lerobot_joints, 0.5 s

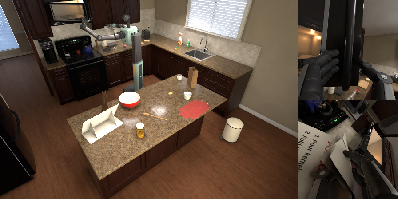R joints 49 52 -32 108 -27 -13 24, 722 -172 1440, 82 57 -1, -43 64 64, 0, tips 0 -6 142, 23 -4 145, 0 11 151, -23 -6 144. L joints 82 62 -19 57 -73 61 151, 570 435 1696, 31 -88 37, -94 -34 0, 46, tips 0 32 145, 23 -31 146, 0 -32 147, -23 -31 146. Torso joints 926. Base. Camera -1996 2550 2303, 43 -68 -59, -85 -53 0
{"right_j1.pos": 49.4, "right_j2.pos": 51.9, "right_j3.pos": -31.6, "right_j4.pos": 108.4, "right_j5.pos": -27.2, "right_j6.pos": -13.2, "right_j7.pos": 24.5, "right_grip.pos": 0, "right_thumb_x.pos": 0.0, "right_thumb_y.pos": -5.9, "right_thumb_z.pos": 142.1, "right_index_x.pos": 23.0, "right_index_y.pos": -3.9, "right_index_z.pos": 144.8, "right_middle_x.pos": 0.0, "right_middle_y.pos": 11.3, "right_middle_z.pos": 150.7, "right_ring_x.pos": -23.0, "right_ring_y.pos": -6.0, "right_ring_z.pos": 143.6, "left_j1.pos": 82.0, "left_j2.pos": 62.1, "left_j3.pos": -19.3, "left_j4.pos": 56.9, "left_j5.pos": -73.0, "left_j6.pos": 60.8, "left_j7.pos": 150.8, "left_grip.pos": 37, "left_thumb_x.pos": 0.0, "left_thumb_y.pos": 32.4, "left_thumb_z.pos": 144.9, "left_index_x.pos": 23.0, "left_index_y.pos": -31.2, "left_index_z.pos": 146.4, "left_middle_x.pos": 0.0, "left_middle_y.pos": -31.6, "left_middle_z.pos": 146.5, "left_ring_x.pos": -23.0, "left_ring_y.pos": -31.0, "left_ring_z.pos": 146.4, "t1.pos": 925.9, "forward.pos": 0.0, "left.pos": 0.0, "turn_left.pos": 0.0}

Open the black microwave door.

{"right_j1.pos": 49.4, "right_j2.pos": 51.9, "right_j3.pos": -31.6, "right_j4.pos": 108.5, "right_j5.pos": -27.2, "right_j6.pos": -13.4, "right_j7.pos": 24.5, "right_grip.pos": 0, "right_thumb_x.pos": 0.0, "right_thumb_y.pos": 1.0, "right_thumb_z.pos": 139.1, "right_index_x.pos": 23.0, "right_index_y.pos": -6.2, "right_index_z.pos": 143.7, "right_middle_x.pos": 0.0, "right_middle_y.pos": -6.8, "right_middle_z.pos": 143.1, "right_ring_x.pos": -23.0, "right_ring_y.pos": -7.0, "right_ring_z.pos": 143.0, "left_j1.pos": 85.2, "left_j2.pos": 64.9, "left_j3.pos": -27.2, "left_j4.pos": 53.9, "left_j5.pos": -72.8, "left_j6.pos": 66.9, "left_j7.pos": 148.4, "left_grip.pos": 37, "left_thumb_x.pos": 0.0, "left_thumb_y.pos": 32.9, "left_thumb_z.pos": 145.0, "left_index_x.pos": 23.0, "left_index_y.pos": -31.7, "left_index_z.pos": 146.4, "left_middle_x.pos": 0.0, "left_middle_y.pos": -31.9, "left_middle_z.pos": 146.5, "left_ring_x.pos": -23.0, "left_ring_y.pos": -31.1, "left_ring_z.pos": 146.4, "t1.pos": 925.9, "forward.pos": 0.1, "left.pos": 0.1, "turn_left.pos": 0.0}
